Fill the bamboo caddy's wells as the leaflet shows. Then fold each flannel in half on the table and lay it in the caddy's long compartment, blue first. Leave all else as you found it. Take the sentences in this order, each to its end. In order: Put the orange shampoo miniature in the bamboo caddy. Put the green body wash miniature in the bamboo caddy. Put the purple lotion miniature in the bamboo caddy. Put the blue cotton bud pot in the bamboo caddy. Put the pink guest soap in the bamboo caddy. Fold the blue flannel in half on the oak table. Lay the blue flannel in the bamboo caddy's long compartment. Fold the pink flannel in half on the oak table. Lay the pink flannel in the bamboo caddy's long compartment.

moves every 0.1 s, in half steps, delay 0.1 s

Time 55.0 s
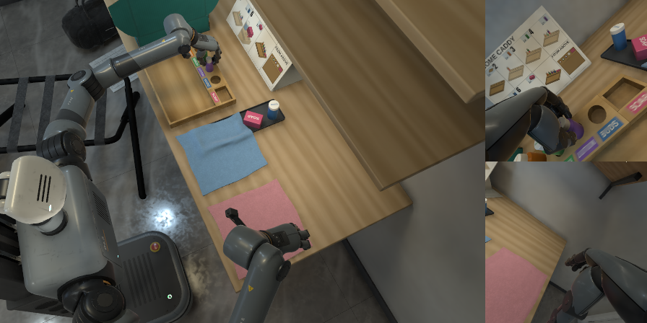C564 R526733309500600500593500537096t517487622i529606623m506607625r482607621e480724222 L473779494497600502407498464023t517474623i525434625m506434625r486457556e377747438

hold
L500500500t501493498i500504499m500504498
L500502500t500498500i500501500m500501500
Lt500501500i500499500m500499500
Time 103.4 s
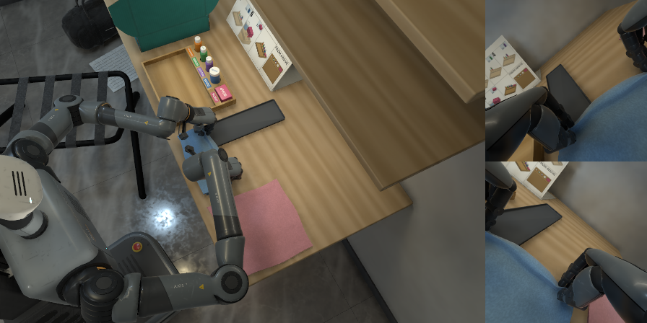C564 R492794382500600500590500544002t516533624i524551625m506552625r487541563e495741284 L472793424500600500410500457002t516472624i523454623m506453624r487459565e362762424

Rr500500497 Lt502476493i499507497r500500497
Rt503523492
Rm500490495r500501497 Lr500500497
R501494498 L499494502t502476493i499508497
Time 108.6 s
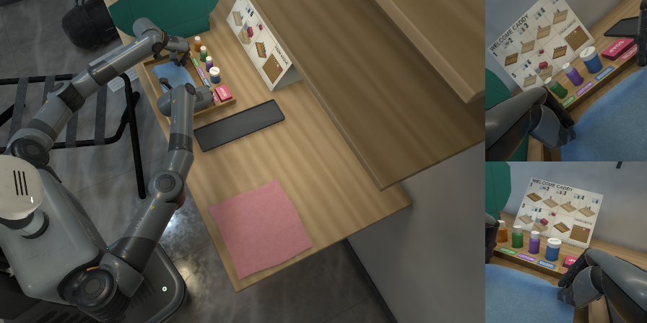C564 R465789459495591542592487538001t516533624i524551625m506551625r486543556e454731342 L445789502500600501410500456001t517469624i524451624m506453624r486457556e361751429

Lt502478493m500509495
R500502500t502516495i500495498m500496497r500499502 L500502500t502484495i500504498m500502497r500501502
Rt501503498i501507500m500507499r500497506 Lt501495498i501492500m500489500r500503506
Rt501494500i501515500m500514500r500499507 Lt500504500i501485501m500480502r500501507
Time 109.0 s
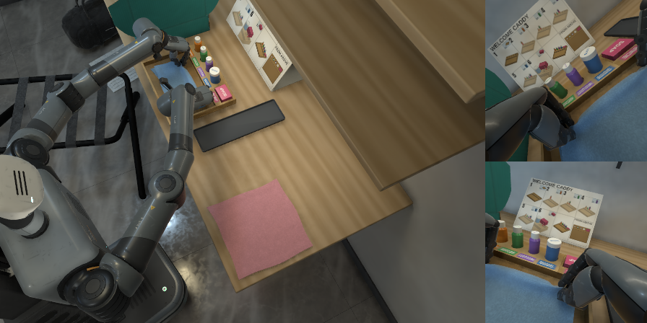C564 R465789459495591542592487538002t516534624i524551625m506552625r487542557e453731342 L445789502500600501410500456001t517468624i524450625m506451624r487458557e361751429

Rt501492500i501515500m500514500r500500507 Lt500506500i502484500m500482500r500500507
R501496498t500491500i501512499m500510500r500500505 L500496500t500508501i501487500r500500505
R503478493t500496500i500505500m500504500 L497478503t500503500i501495499m500497499
R504458489t500499500i500501500r500499502 L495456509i500499500m500498500r500501502
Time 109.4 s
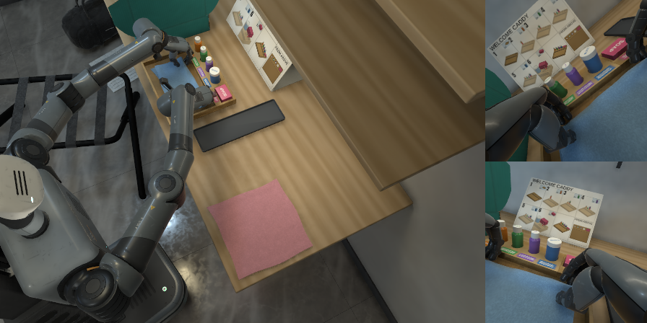C564 R465789459495591542592487538025t517526623i525567625m506567624r487541566e455730341 L444789502500600500410500456024t517474624i525433625m506433624r487459566e361751430

R502438488 L490436509
R500424483 L490426503498500499500
R507428464493498502500 L505428476m500501500
R522438444484498502500 L520438448
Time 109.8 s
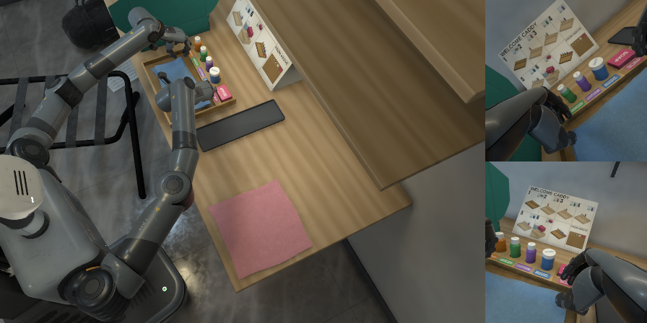C564 R466773454495591540591488539025t517526624i525567625m506568624r487540567e464722337 L443773501500600500410500456024t517473623i525433625m506432624r487460567e360746431

R542464426477496504500 L540464425
R552488415473496504500 L553488413
R558504411473496502500 L559504409500502500500
R558508411476496501500 L559506409
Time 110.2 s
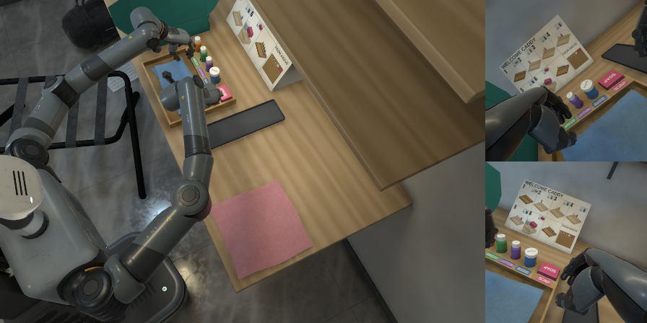C564 R475769438493596526591495542025t517526624i525567625m506568624r487540567e477717326 L452769486500600500410500456024t517473623i525433625m506433624r487460567e359749430

R556508410481498499500 L556506410e515512495
R557506408484500498500 L557504408
R557506408486500497500 L559504409
R557508408487500495500 L559504409
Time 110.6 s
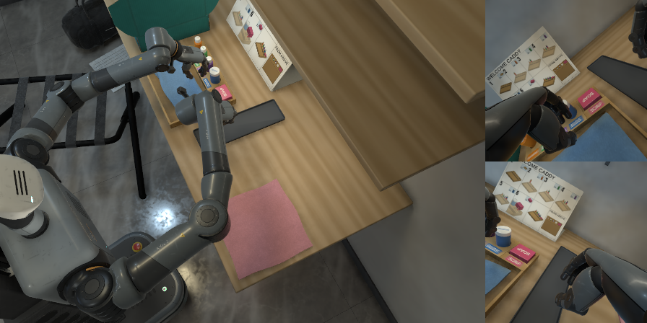C564 R489770416495599512590499543025t517526624i525567625m506568624r487540567e487715311 L467770464500600500410500457024t517473623i525433625m506433624r487460567e363752429

R556508410487500495500 L556506410
R556506410486502497500 L556504410
R557508408488502498500 L557504408
R557508408491500496500 L559504409500502500500
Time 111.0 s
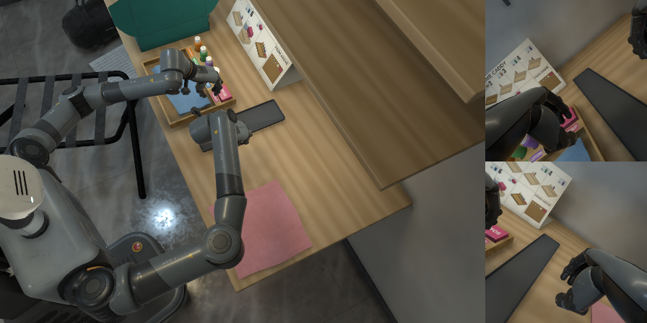C564 R500771399498600505591500542025t517526624i525567625m506568624r487540567e494713295 L477772447500600500410500457024t517473623i525433625m506433624r487460567e373755426

R557506408493500497500 L560506407
R556504410494500498500 L557504408
R556506410 L555506408
R556506410 L557504408
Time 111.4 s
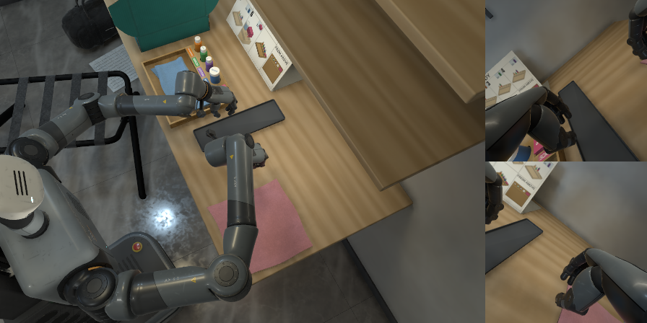C564 R513773379500600501591499542025t517526624i525567625m506568624r487540567e496712276 L490773427500600500409500458024t517473623i525433625m506433624r487460567e385757421

R557506408 L557506408
R557506408 L557506408e560492467
R555506408499502502500 L557506408502502501500
R555504408 L557504408
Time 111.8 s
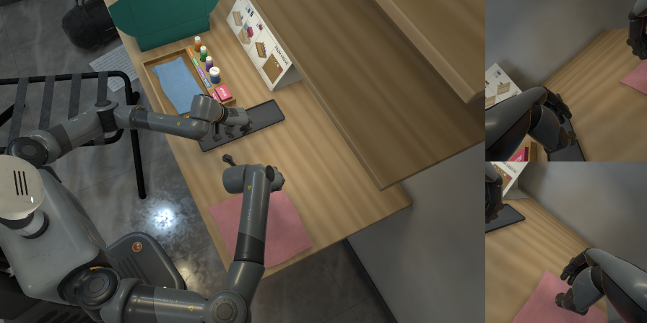C564 R525774359500600500591500542025t517526624i525567625m506568624r487540567e494711257 L503774407500600500409500458024t517473623i525433625m506433624r487460567e399755413

R556504410 L555504408
R557506408 L555506408
R557506408 L556506410
R556508410 L556508410
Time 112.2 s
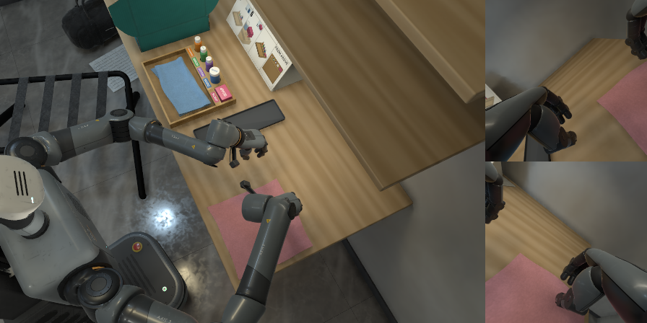C564 R538776339500600500591500542025t517526624i525567625m506568624r487540567e488710243 L516776387499600500409499458024t517473623i525433625m506433624r487460567e412752401

R559516420 L558518417
R561528431 L558530433
R550536459498502499500 L549536463
R535536488 L534536490
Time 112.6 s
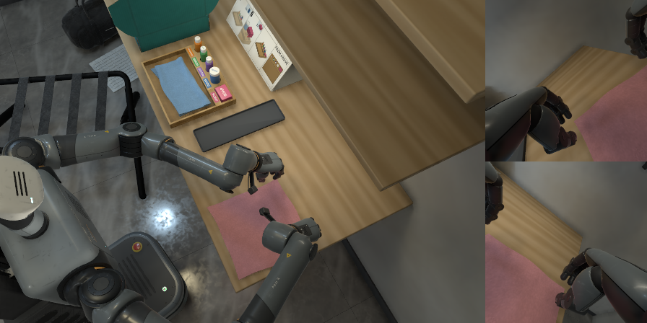C564 R551780323499600500591500541025t517526624i525567625m506568624r487540567e486712238 L529780371499600500409499458024t517474623i525433625m506433624r487460567e422748386

R516522502 L516524502
R503506503501500498500
hold
hold
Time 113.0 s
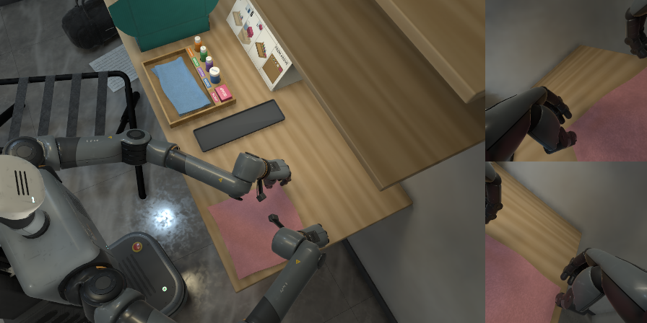C564 R554784323500600500591500541025t517526624i525567625m506568624r487540567e487713239 L532784371500600500409500458024t517474623i525433625m506433624r487460567e423748384

R498514506 L501514503
R498528512500498500500 L501528503
R496540516e509508514 L499538502
R498542512 L499540502
